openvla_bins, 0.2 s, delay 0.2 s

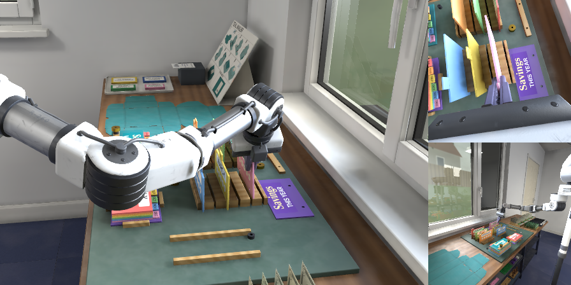R 87 53 1136, -5 59 81, 98 -11 14, 4. Base. Camera 627, 2 -92 -40

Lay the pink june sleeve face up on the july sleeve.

114 106 113 126 122 140 0 128 128 128
